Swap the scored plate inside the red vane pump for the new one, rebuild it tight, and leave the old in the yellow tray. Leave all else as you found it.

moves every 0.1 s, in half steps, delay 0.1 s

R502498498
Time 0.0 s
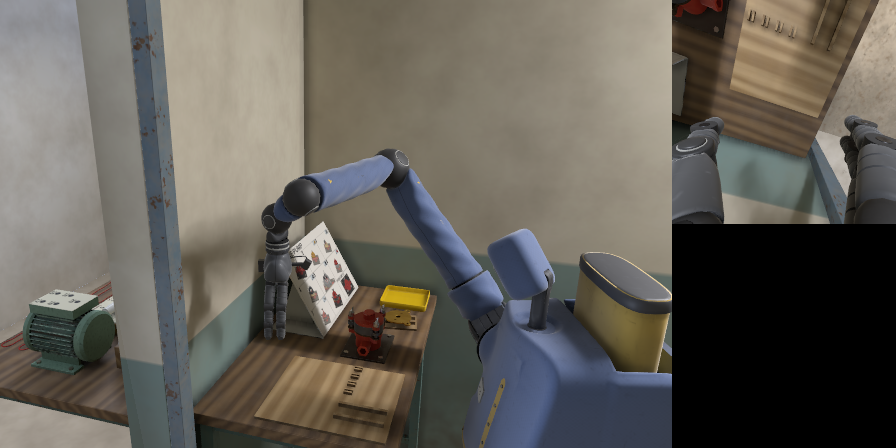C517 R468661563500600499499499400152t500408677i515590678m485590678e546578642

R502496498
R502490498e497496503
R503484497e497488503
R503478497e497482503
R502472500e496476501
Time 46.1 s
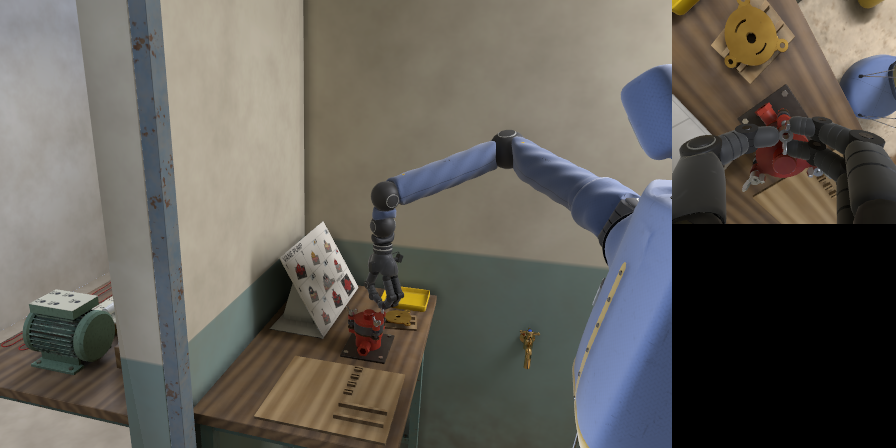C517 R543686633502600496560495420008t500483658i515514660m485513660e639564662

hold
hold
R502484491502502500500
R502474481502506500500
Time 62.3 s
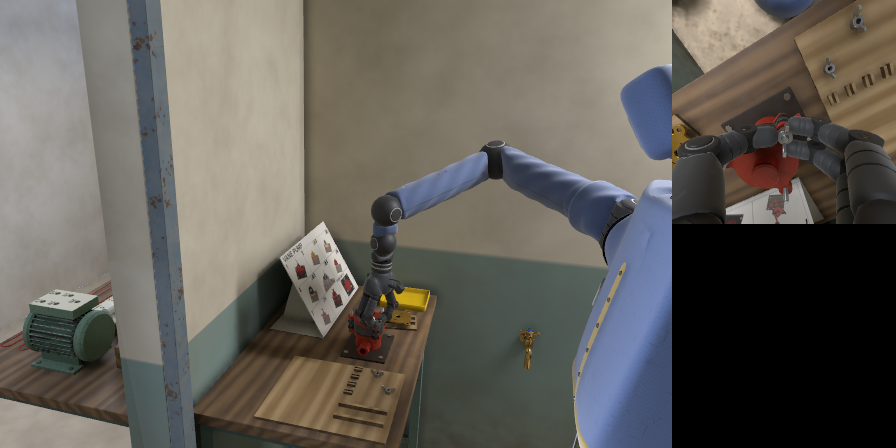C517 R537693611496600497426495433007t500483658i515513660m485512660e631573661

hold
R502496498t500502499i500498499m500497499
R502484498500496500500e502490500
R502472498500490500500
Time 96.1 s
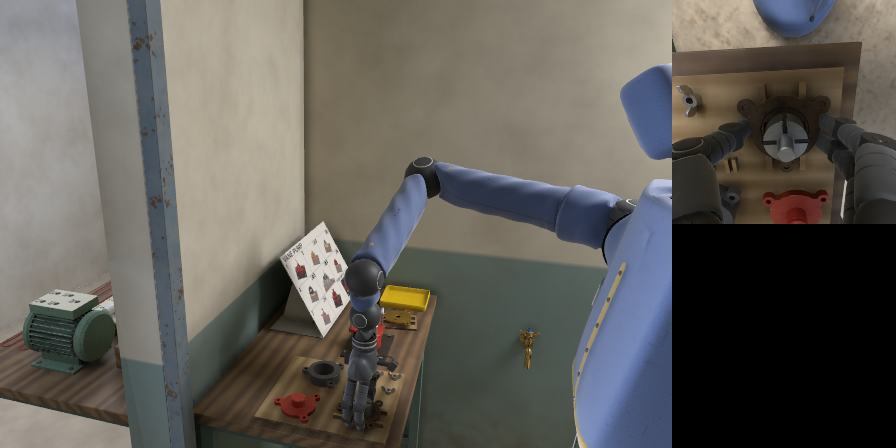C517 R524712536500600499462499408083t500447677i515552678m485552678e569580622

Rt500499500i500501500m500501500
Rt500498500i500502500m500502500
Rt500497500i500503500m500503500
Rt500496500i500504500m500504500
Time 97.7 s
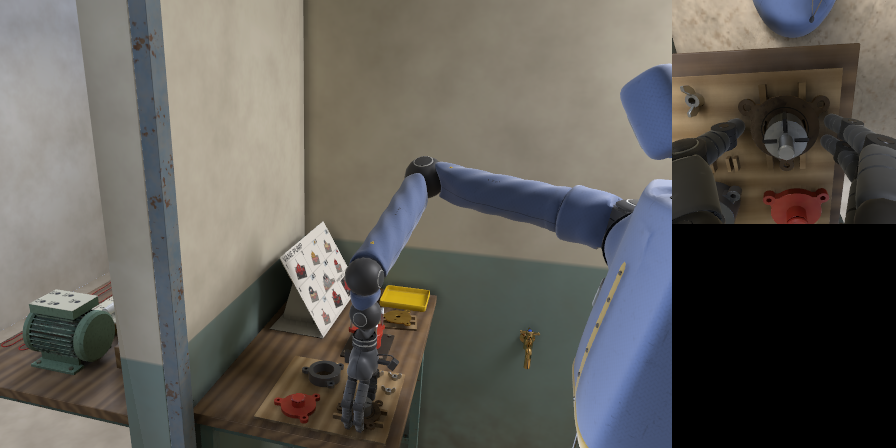C517 R524710536500600499462499408104t500436677i515562678m485563678e570578622

R503410505e519444510
R512414536500498500500e542442532
R521428571e567454555
R528446602500496498500e587468571
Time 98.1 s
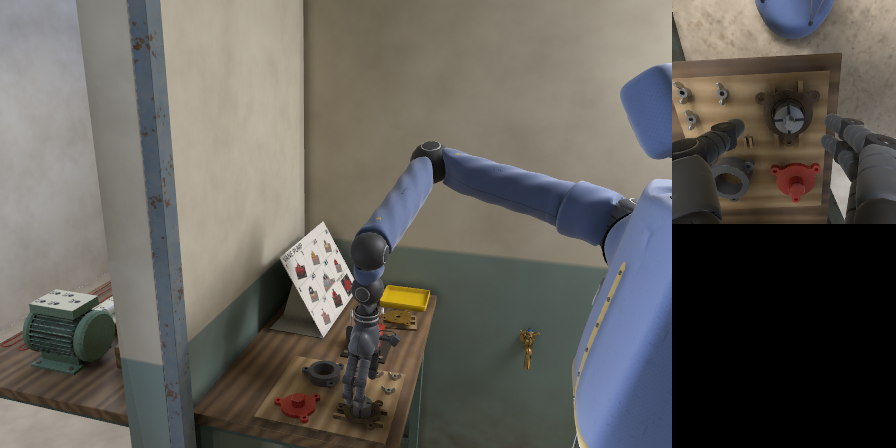C517 R526692541500600499463499407104t500436677i515563678m485563678e580565630

R534458620502496498500e598478577
R535464625502496500500e606482576
R534466622502496500500e607488569
R534470622502496500500e608492563
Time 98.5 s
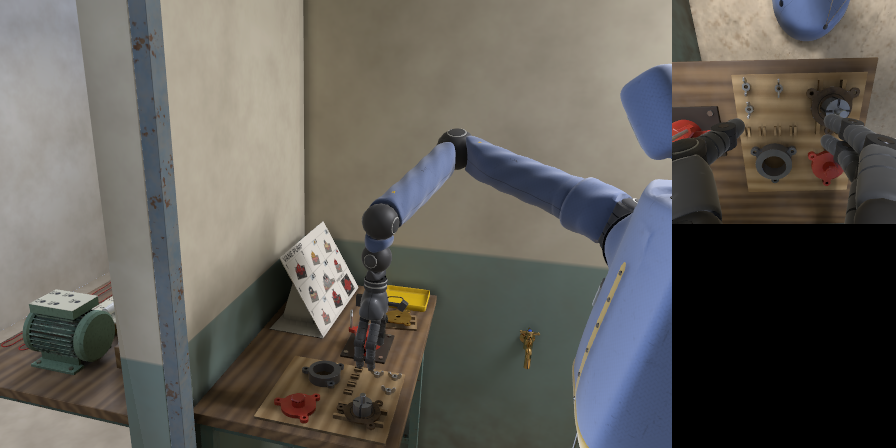C517 R533683568500600498466498406104t500436677i515563678m485563678e603561646

R535478624502494498500e606498557
R535482625e603504550
R537488627502496500500e601510544
R535492625502496500500e598510538
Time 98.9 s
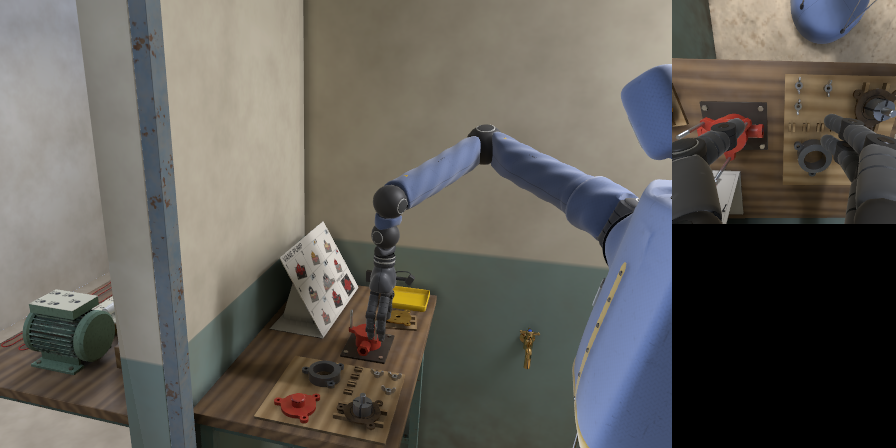C517 R541679596500600498469498405104t500436677i515563678m485563678e628561658

R535496627502496500500e593512531
R535496627502496500500e587516526
R535496625502496500500e583518523
R535502624504496499500e569520518
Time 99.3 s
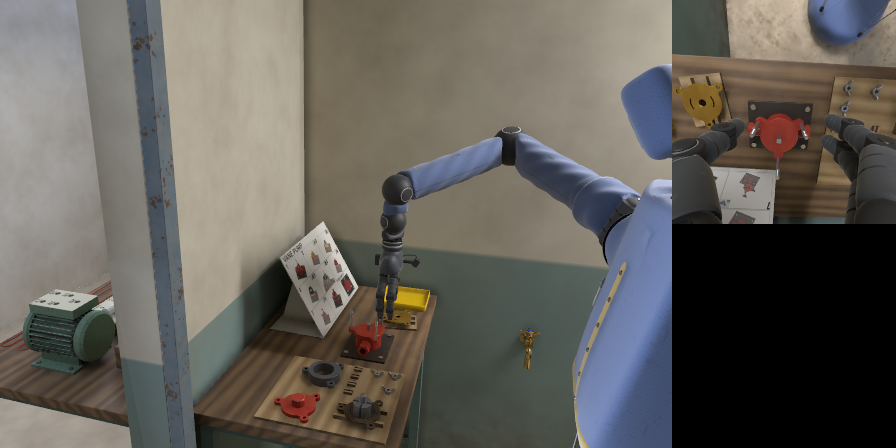C517 R549679625500600498473498404104t500436677i515563678m485563678e648564664

R533510618504496501500e560522514
R531528608502496502500e549522510
R527546597502496500500
R521558579
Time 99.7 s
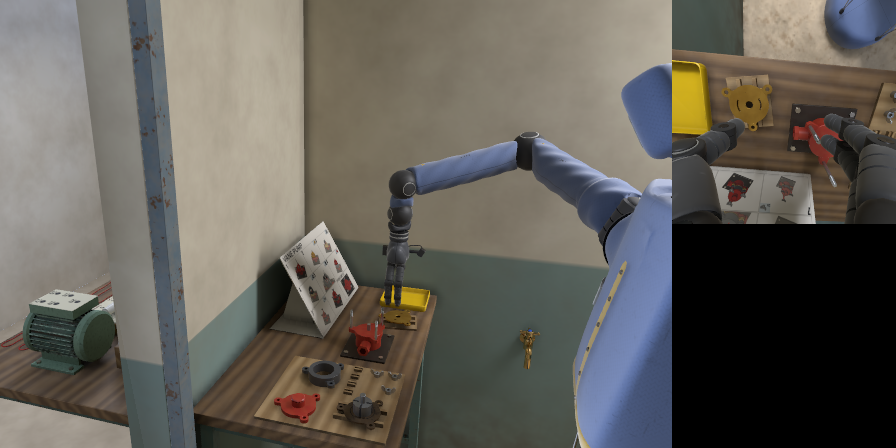C517 R556684651500600498476498403104t500436677i515563678m485563678e660569666

R515562560502498502500
R510550539
R507534521
R503516505
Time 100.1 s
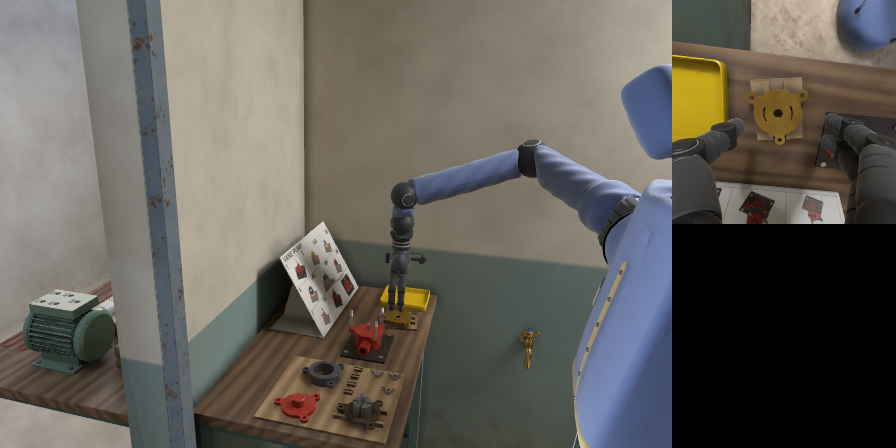C517 R560696664500600498477498403104t500436677i515563678m485563678e662574667

hold
R499496496502500500500
hold
R502500498
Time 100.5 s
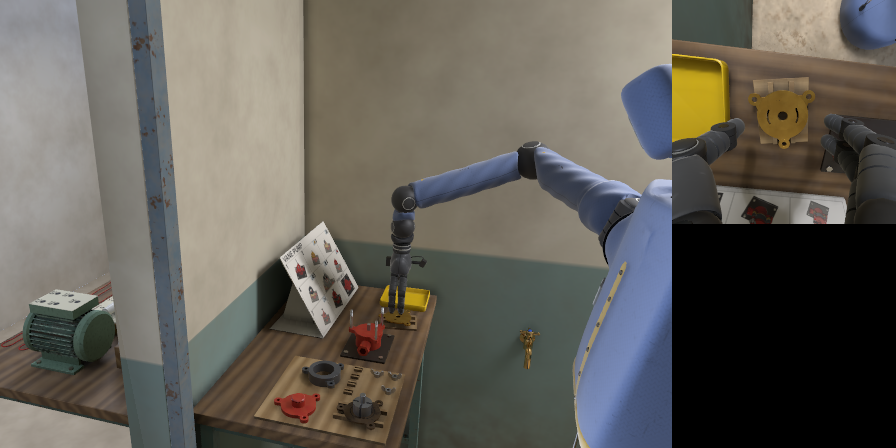C517 R560698665500600499477499403104t500436677i515563678m485563678e661574667

R502514500
R502530502
R502546502e488514501
R502552500e484514499
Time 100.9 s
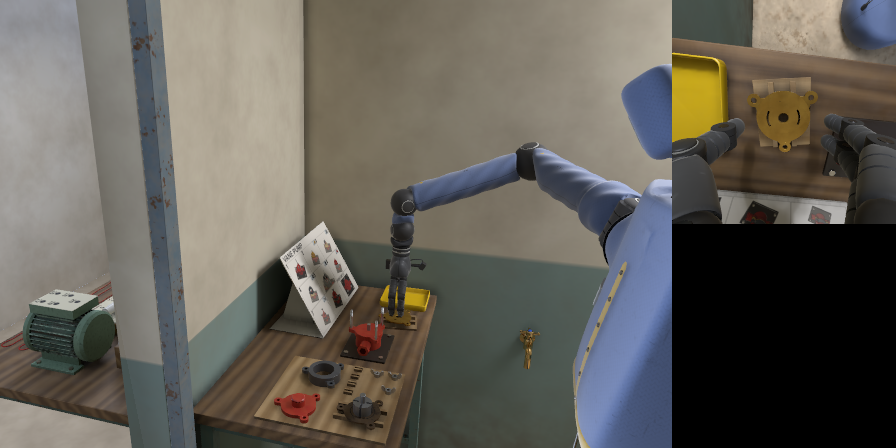C517 R560703665500600499477499403104t500436677i515563678m485563678e659576667

R502542498
R502528498
R502510498500498502500
hold
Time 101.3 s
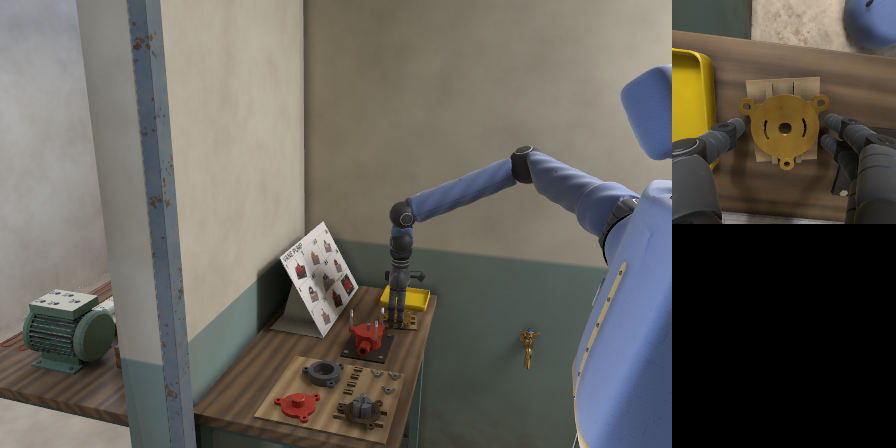C517 R560712665500600499478499403104t500436677i515563678m485563678e658578667

hold
hold
Rt500507500i500497500m500497500
Rt500514500i500489500m500489500
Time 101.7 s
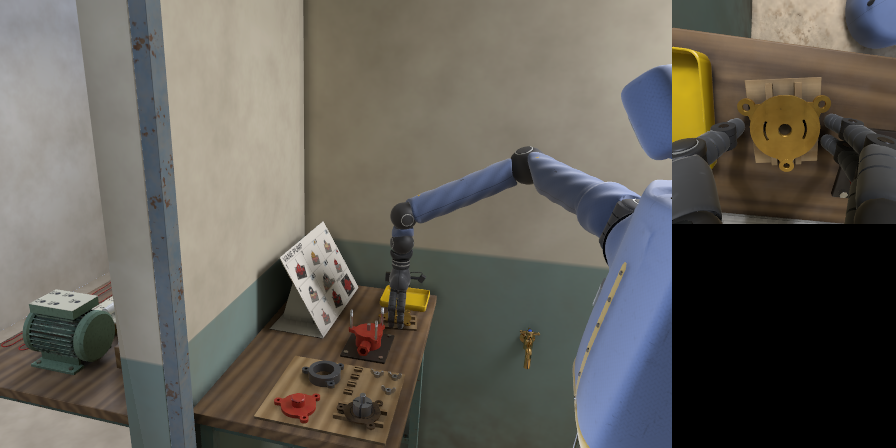C517 R560712665500600499478499402102t500437677i515562678m485562678e658578667

hold
Rt500507500i500490500m500490500
Rt500496500i500500499m500500499
Rt500503500i500495500m500495500
Rt500512499i500490499m500490499
Rt500514499i500488500m500488500
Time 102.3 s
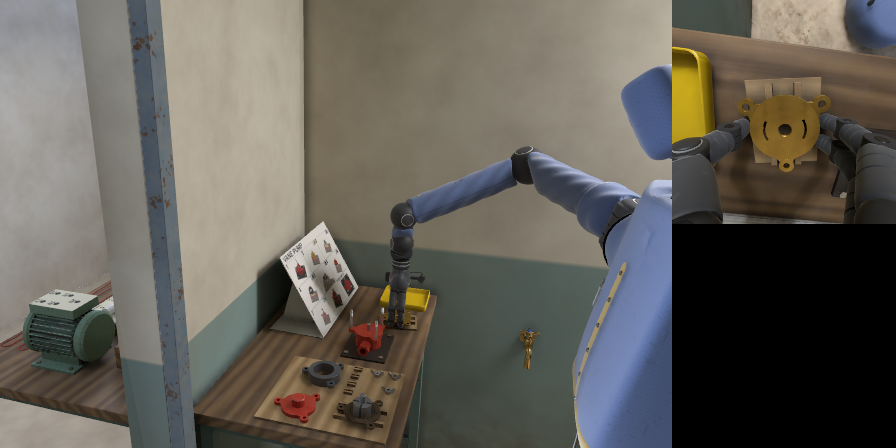C517 R560712665500600499478499402084t500446677i515553678m485553678e658578667

Rt500518498i500483499m500483499
Rt500518498
Rm500484498
Ri500484498
hold
R502494498
R502486498
R502476498
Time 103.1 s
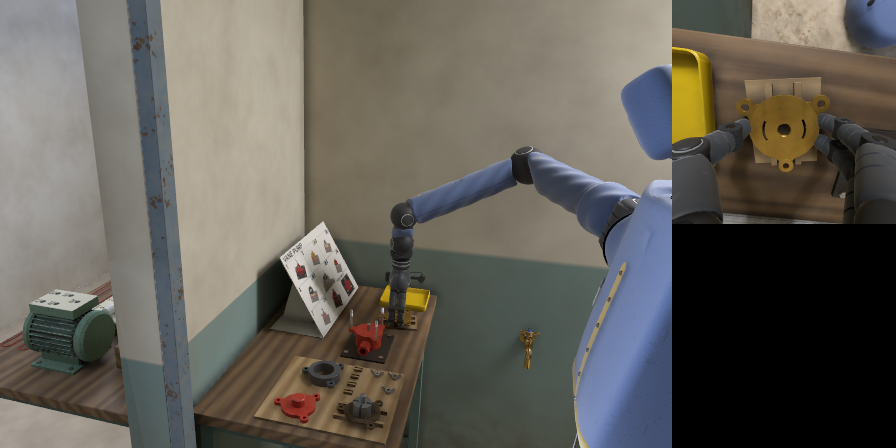C517 R560712665500600499478499402083t500446677i515552678m485551678e658578667

R501462496
R501452496
R500456498
R500468498
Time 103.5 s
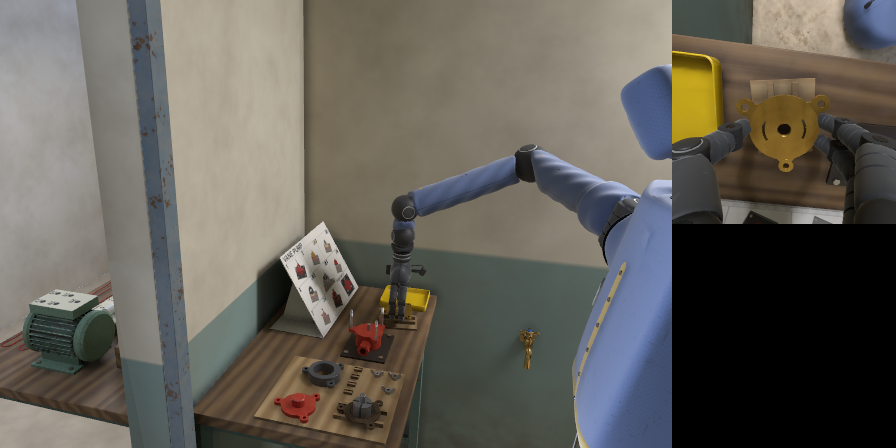C517 R560704665499600499478499402083t500446677i515551678m485551678e661576667

R500482498
hold
hold
hold
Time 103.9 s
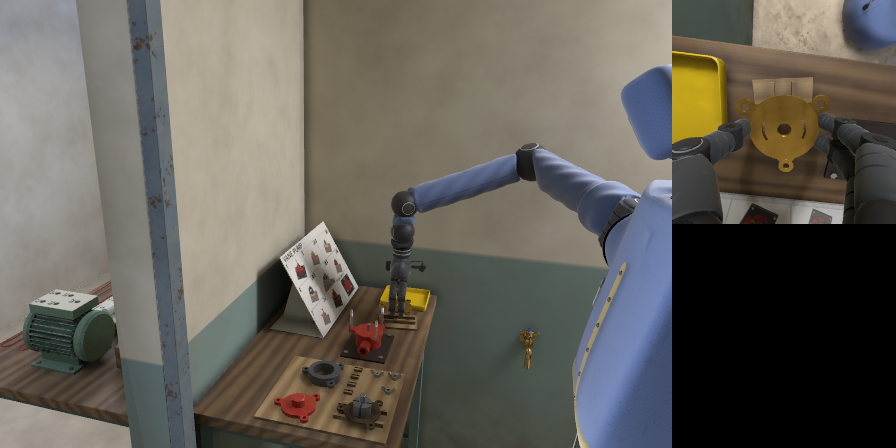C517 R560702665500600499478499402083t500446677i515551678m485551678e661576667

R498480492500502500500
R492464483e491486498
R484442471502502500500e487476497
R477424460502504500500e478476494
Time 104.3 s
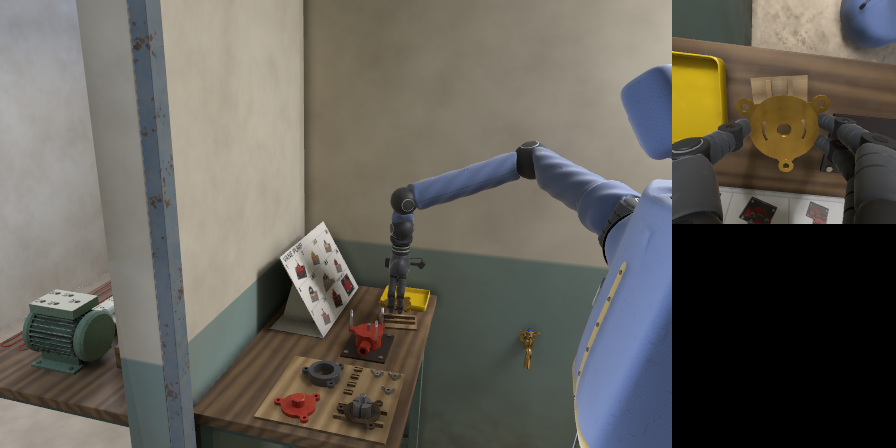C517 R558696662499600499477499403083t500446677i515551678m485551678e660573667

R466418444500506500500e470470492
R456426430500508498500e453470490
R445442416500508498500e434472486
R439464405500510498500e422476482
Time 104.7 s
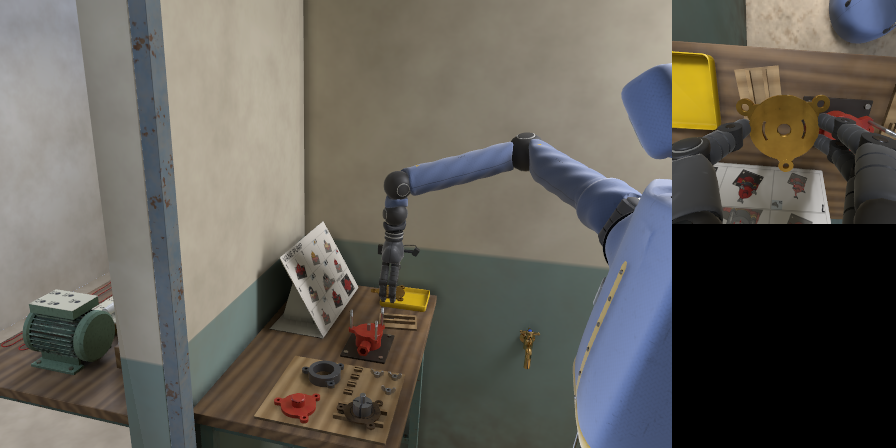C517 R548681648500600500471499404083t500446677i515551678m485551678e651566665

R436480399500512498500e416484479
R438492401500510500500e415492477
R450504421498508500500e430500480
R466512444498506500500e450508486
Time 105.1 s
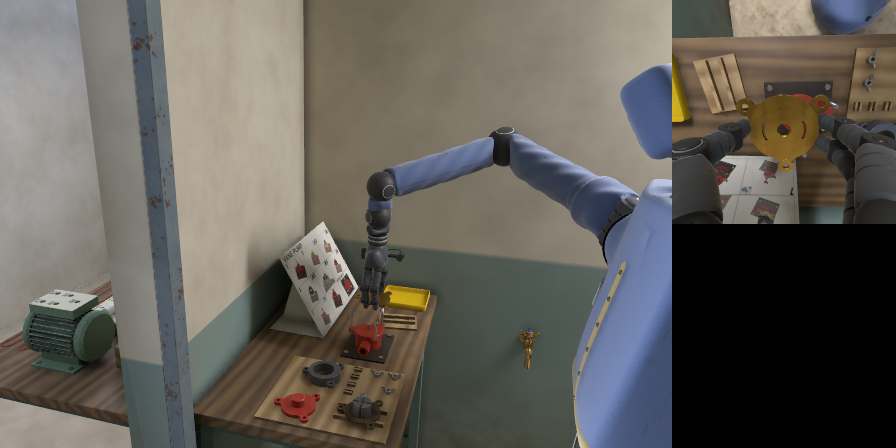C517 R535680628501600500464500407083t500446677i515551678m485551678e632562660

R484520471e472516494
R496522489e487516499
R501512496e496514501
R501500496e502504502
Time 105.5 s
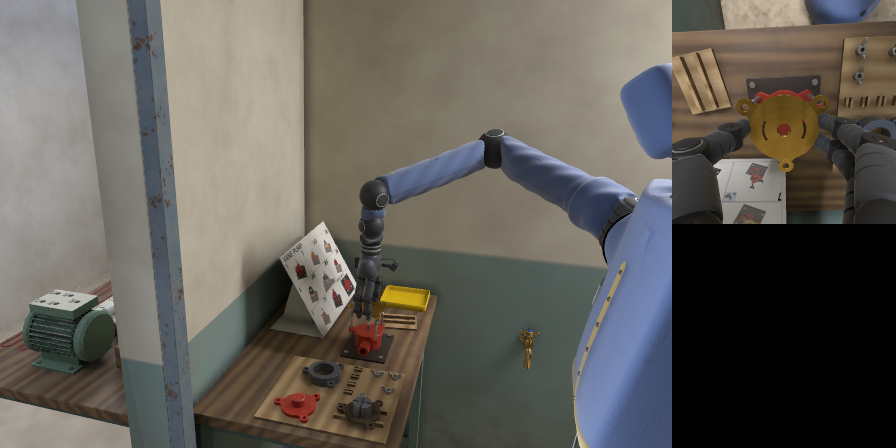C517 R532685624501600499463500407083t500446677i515551678m485551678e628565659

hold
hold
R499502496
R499510496498500500500
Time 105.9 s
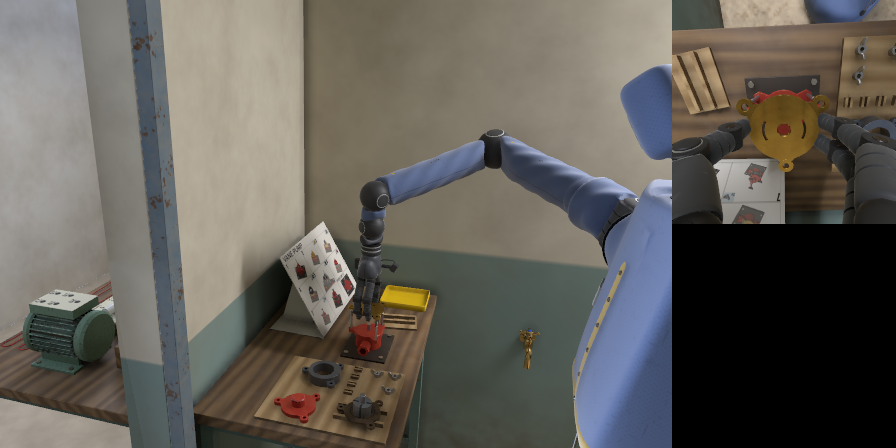C517 R532685624500600499463499407083t500446677i515551678m485551678e628565659

R500514498
R502510500
R502502498
hold
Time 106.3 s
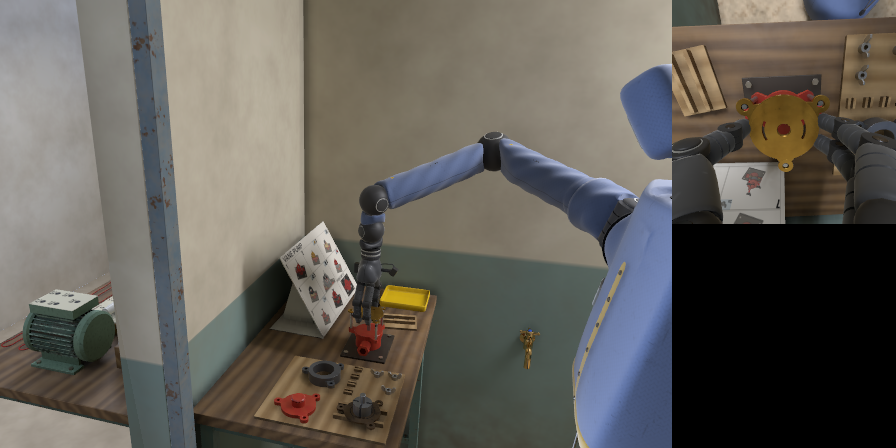C517 R532688624500600498463498407083t500446677i515551678m485551678e628566659

hold
hold
hold
R501508496
R499520496
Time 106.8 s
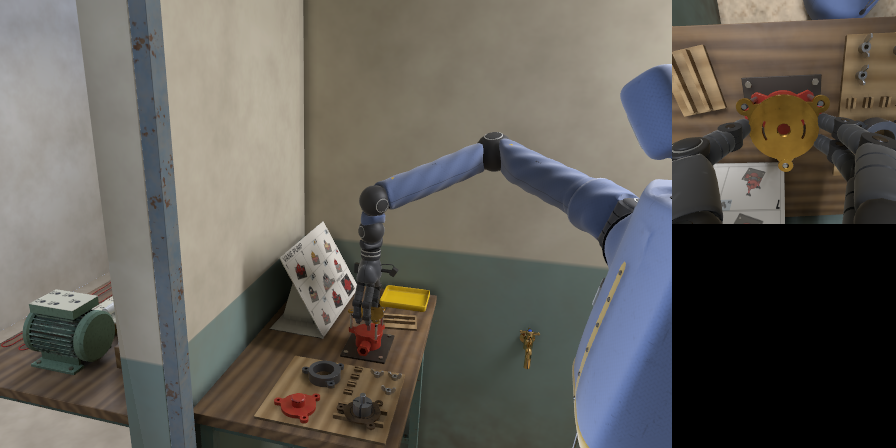C517 R532689624500600498463498407083t500445677i515551678m485551678e628567659

R500530498
R500534498
R500536498
R501532496
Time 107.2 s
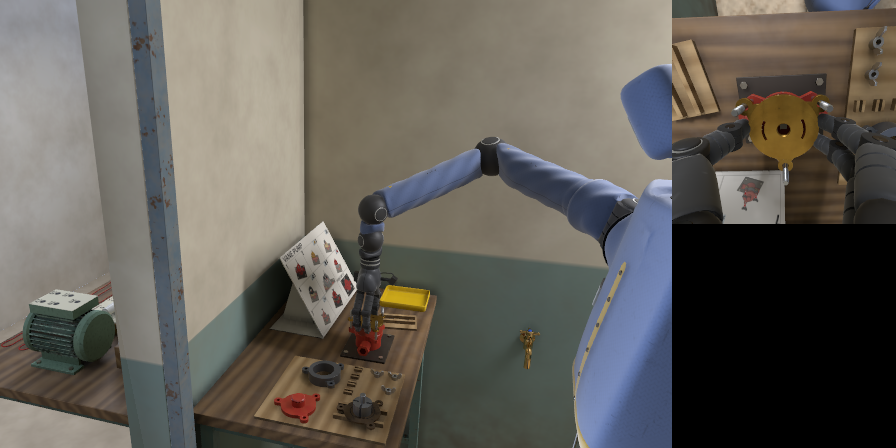C517 R532698624500600498463498407083t500445677i515551678m485551678e626571659

R501524496e494512499
R502514498
R500504498
hold
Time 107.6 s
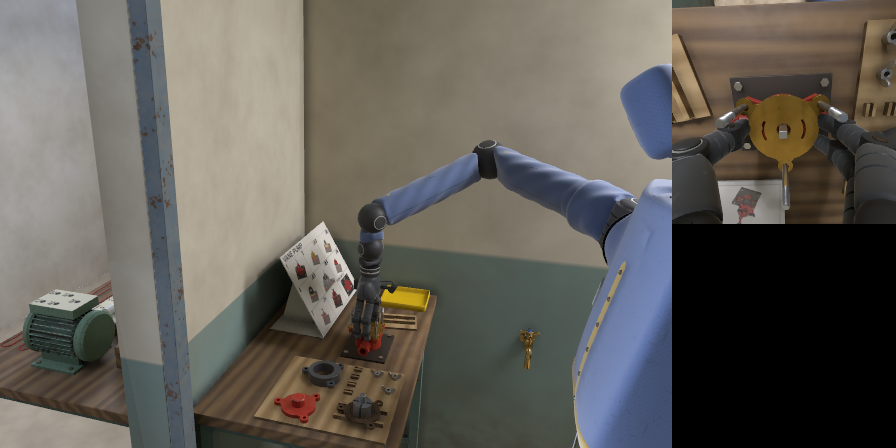C517 R532702624500600498463498407083t500445677i515551678m485551678e625573659

hold
R500498498t500510500i500493500m500493500
Rt500499500i500499500m500499500
Rt500498500i500501500m500501500
Rt500498500i500503500m500503500
Rt500497500i500504500m500504500
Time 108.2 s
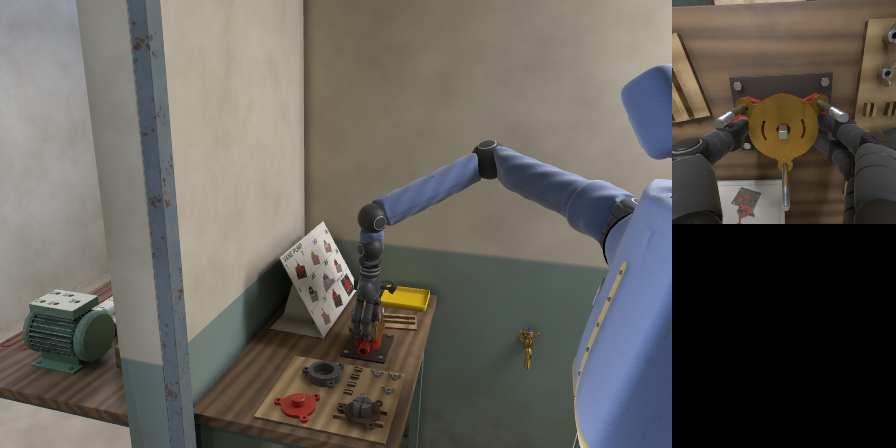C517 R531702624500600498463499407087t500443677i515552678m485552678e625573659

Rt500494500i500508500m500508500
Rm500507500
Rt500498500
hold
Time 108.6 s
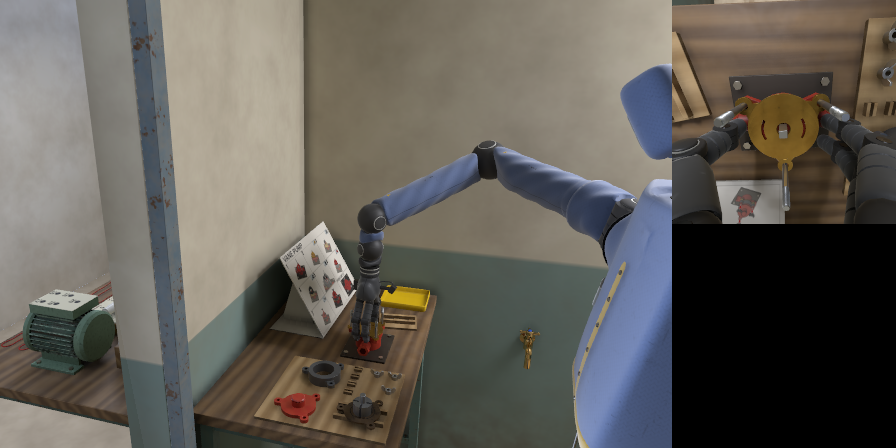C517 R531702624500600498463498407100t500437677i515560678m485559678e625573659

hold
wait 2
R502482498t500511500i500492500m500492500
R502462498t500514500i500488500m500488500
R503434495i500488500m500488500
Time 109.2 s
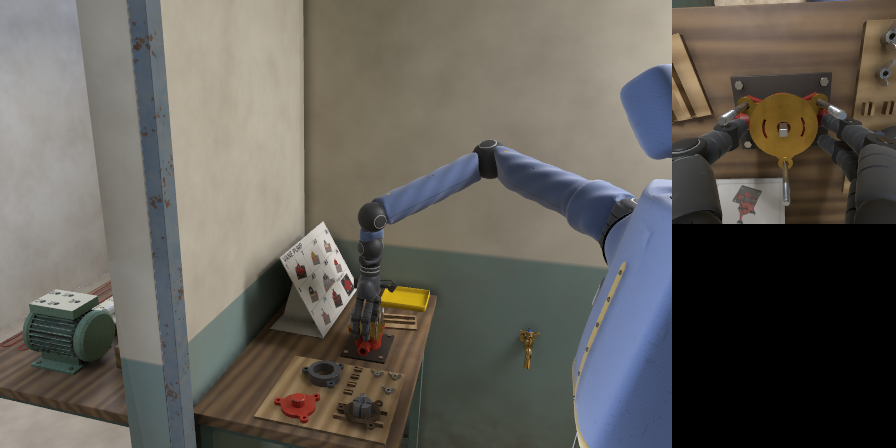C517 R531699624500600498463498407085t500446677i515554678m485554678e626572659

R503414493i500489500m500490500e510464498
R499410476t500503500i500495500m500495500e501460494
R496418452t500504500i500496500m500496500e492460490
R494450415502498498500e465472481
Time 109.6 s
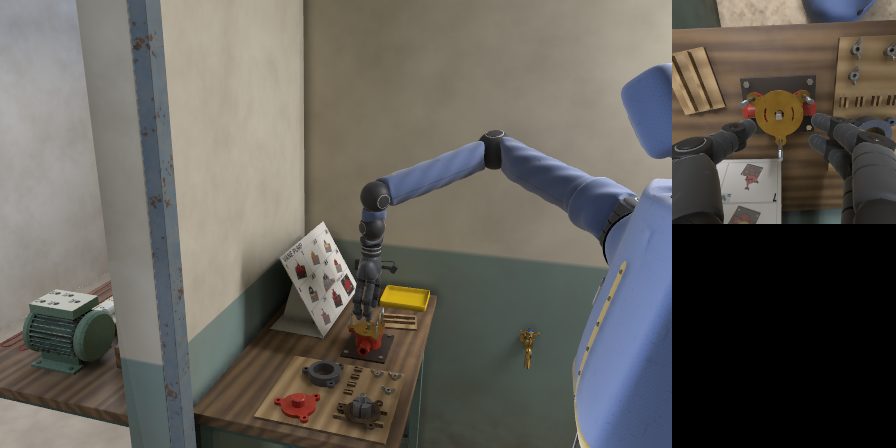C517 R531681619499600498463498407070t500453677i515545678m485545678e627563658

R491484383502496498500t500510498i500492499m500492499e438466468
R490502369502494498500t500503500i500497500m500497500e426464461
R490506369500494500500t500499500i500501500m500501500e426484461
R493514371500496500500e427506464
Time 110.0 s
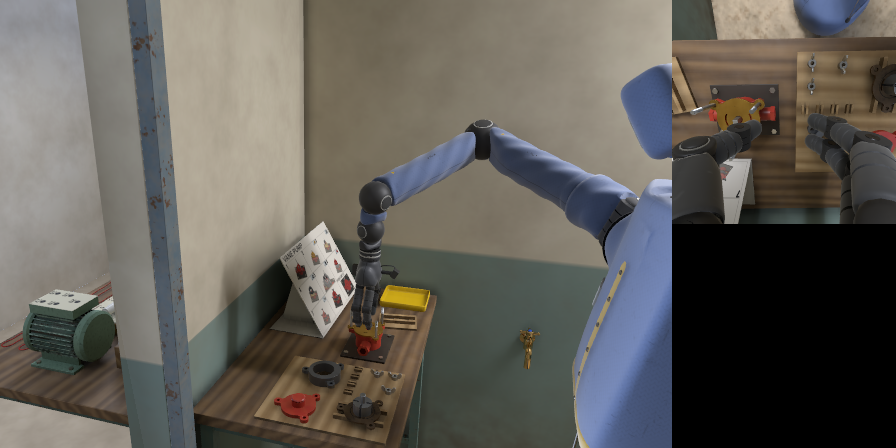C517 R529680592500600500466500406061t500458676i515541678m485541678e612556650

R494518375500496500500e422512459
R493524373e419514454
R491526371498496500500e415516445
R491528371500496500500e414518441
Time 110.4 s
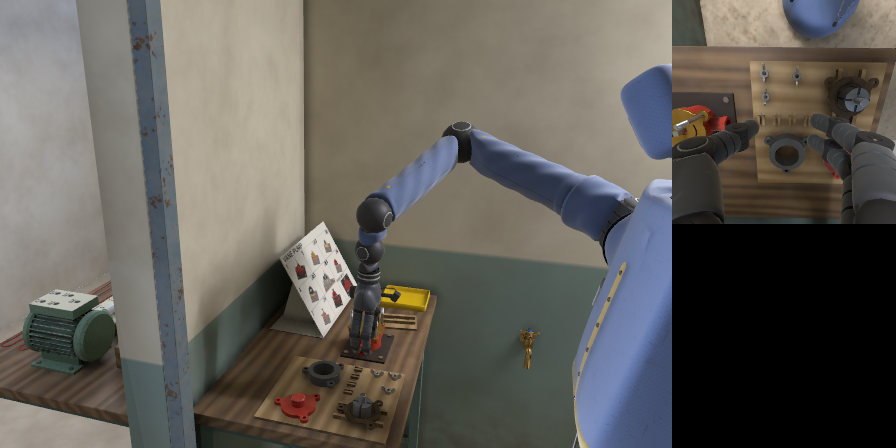C517 R527685564500600500469500405065t500456676i515543678m485543678e592558638

R492526375500496500500e418522440
R493522389498496500500e428522442
R495520409498496502500e442520447
R497518439
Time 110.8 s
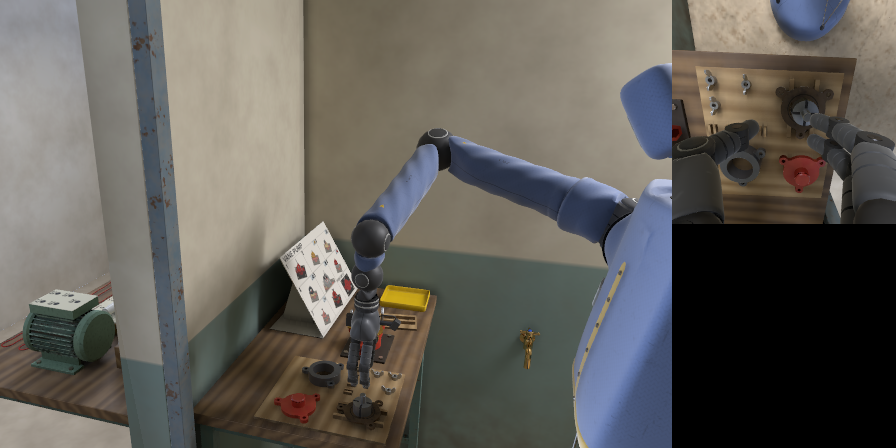C517 R525691540500600501472501404065t500456676i515543678m485543678e575561623

R501516467
R501506485
hold
hold
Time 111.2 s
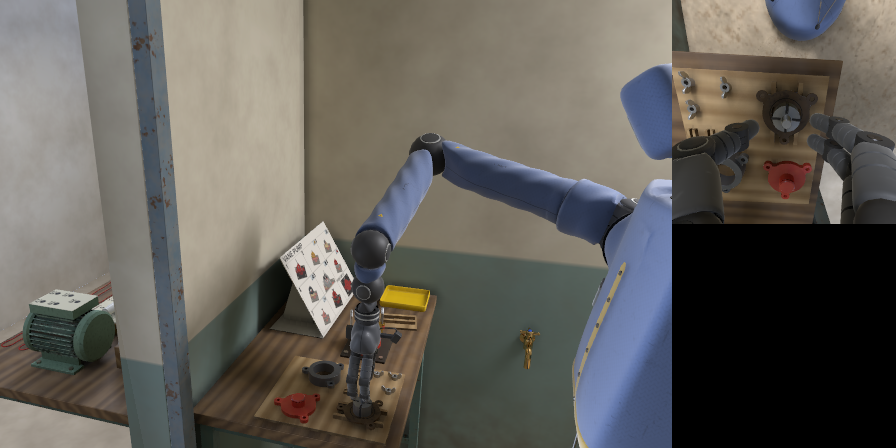C517 R524694536500600500472500404065t500456676i515543678m485543678e572563621

hold
R499512496
R499528496
R500542498
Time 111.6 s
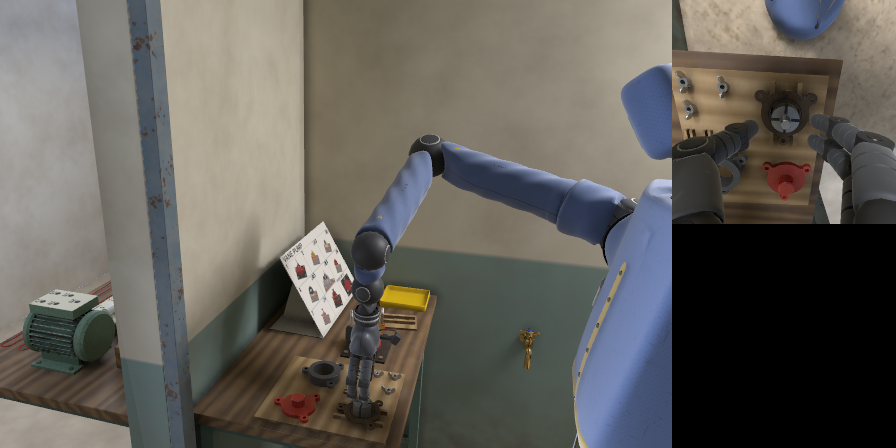C517 R524697535500600500472500404065t500456676i515543678m485543678e571566621

R500546498
R502538498
R503524497e495516497
R502510498
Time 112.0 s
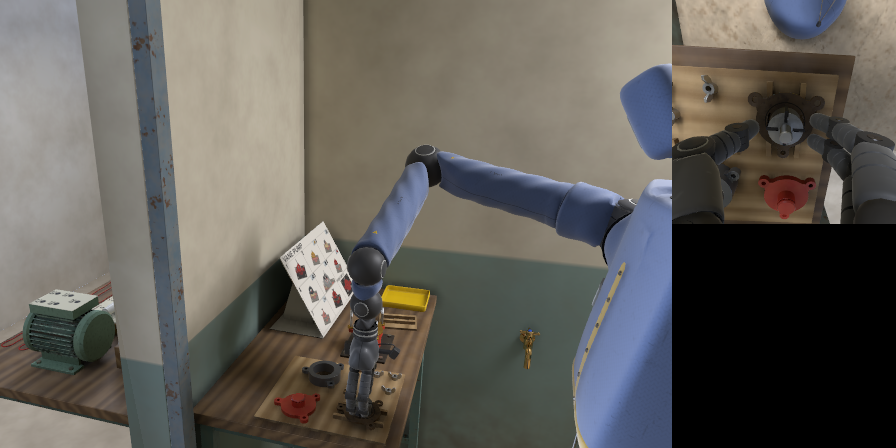C517 R524706536500600500472500404065t500456676i515543678m485543678e569571620

hold
hold
Rt500504500i500496500m500496500
Rt500505500i500495500m500495500
Rt500505500i500495500
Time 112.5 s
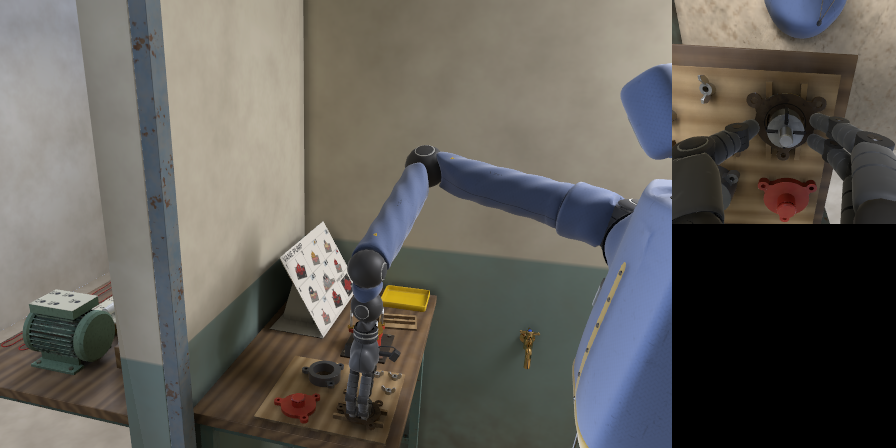C517 R524706536500600500472500404062t500457676i515542678m485542678e569571620

Rt500505500i500495500m500495500
Rt500505500i500495500m500495500
Rt500505500i500495500m500495500
Rt500505500i500495500m500495500
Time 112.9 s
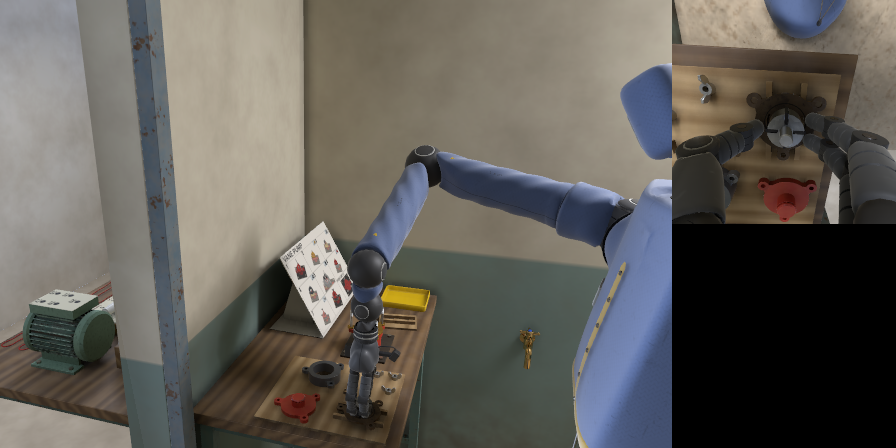C517 R524706536500600500472500404050t500463677i515536678m485536678e569571620

Rt500505500i500495500m500495500
Rt500501500i500495500m500495500
Ri500499500m500499500
Rt500506498i500497499m500497499
Rt500513497i500492498m500492498
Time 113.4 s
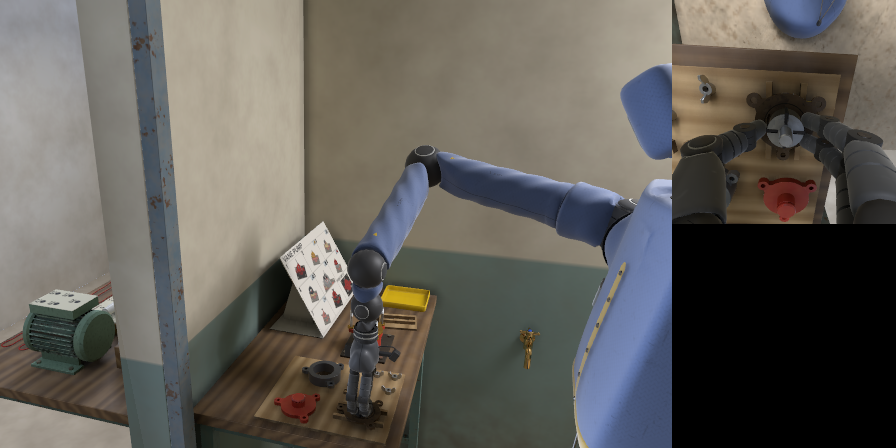C517 R524706536500600500472500404041t500468676i515531678m485531678e569571620

Rt500520494i500487496m500487496
Rt500520494i500486496m500485496
Rt500520494i500484496m500484496
hold
Ri500485496
Rm500485496
hold
R502494498
R502484498
R502472498
R502462498
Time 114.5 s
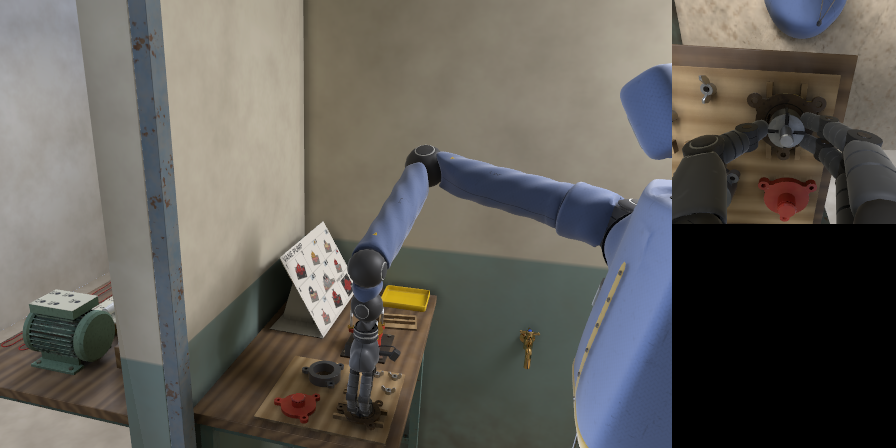C517 R524704536500600500472500404040t500469676i515531678m485531678e570570620

R502456498
R502460498
R502470498
R500480498
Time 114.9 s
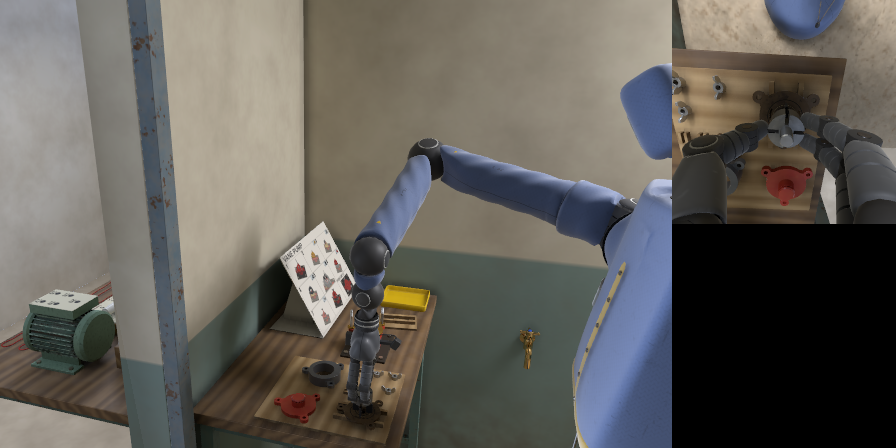C517 R524697536499600500472500404040t500469676i515531678m485531678e571565621

hold
hold
hold
R503492512502508500500
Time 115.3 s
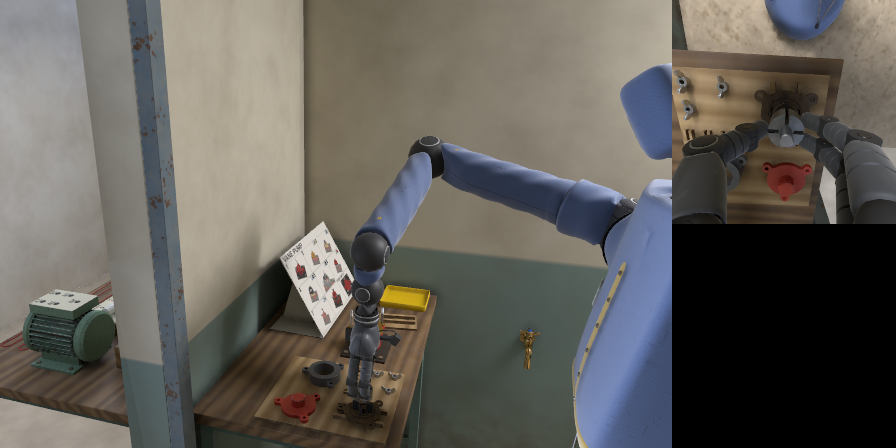C517 R524695536500600500472500404040t500469676i515531678m485531678e572565621

R504486530502518500500e521492520
R506476556500530500500e544492544
R509470580500540500500e562492558
R512464602500552500500e578490569
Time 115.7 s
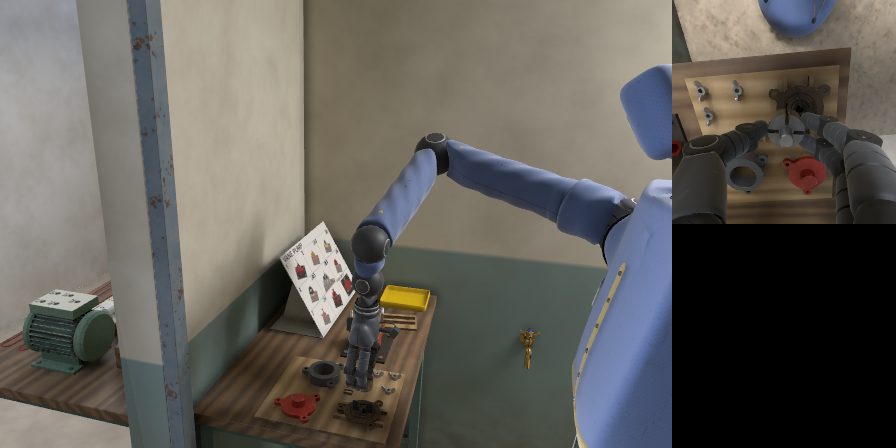C517 R525691548500600500452500412040t500469676i515531678m485531678e580563630

R512458614500560500500e586490570
R511456618500562500500e590492567
R511456618502562500500e589494561
R511458618502562500500e585496551
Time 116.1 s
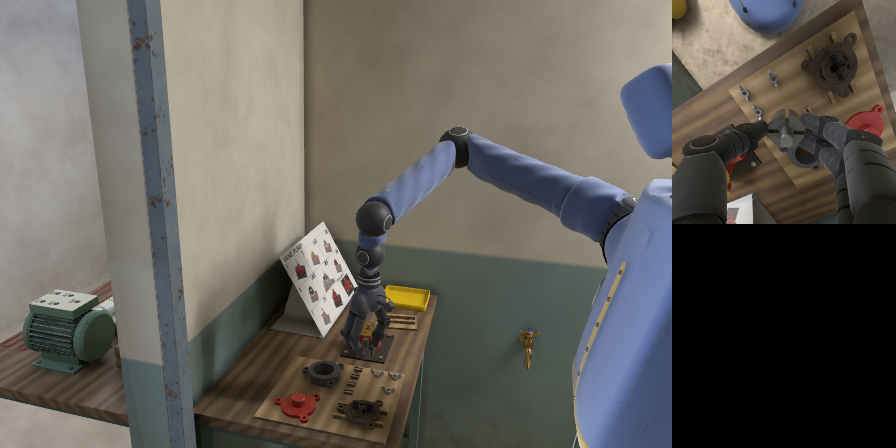C517 R528683575500600500417500444040t500469676i515531678m485531678e601560644

R513462618502562500500e586498549
R512470622502562500500e581504544
R512478622502562500500e575502537
R513488620502562500500e565484525
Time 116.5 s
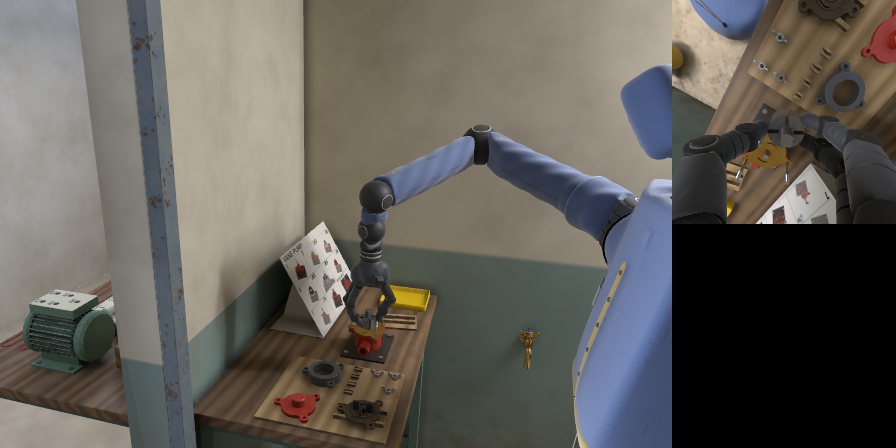C517 R531677603500600500401500489040t500469676i515531678m485531678e619560654

R512494612502558502500e555488519
R507504582502544502500e538508516
R507520552502528500500e519520512
R503534524502514500500e501524506
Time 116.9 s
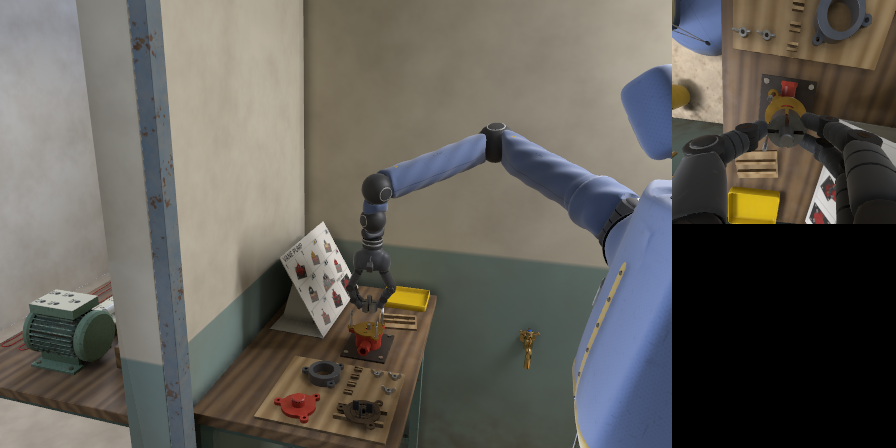C517 R533680622500600500403500524040t500469676i515531678m485531678e628560658

R499544506502506502500e495524503
R500542500
R502532498
R503514495
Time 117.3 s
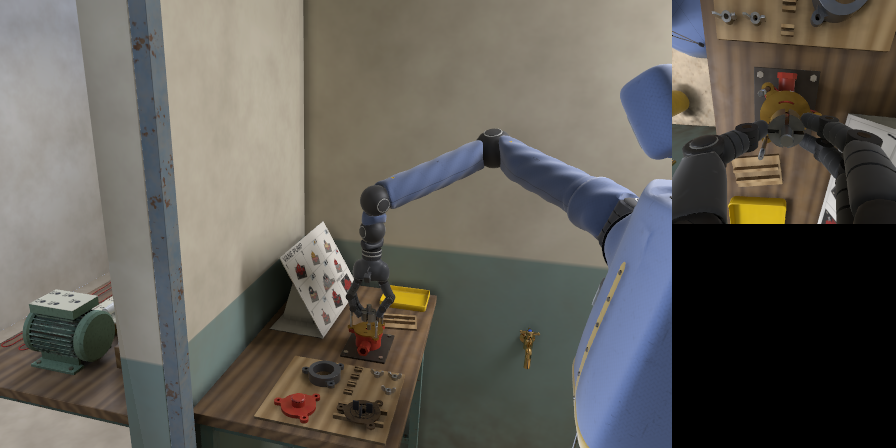C517 R532689624500600501404500527040t500469676i515531678m485531678e627565658

R503500497
R502494498
hold
hold
R502502498
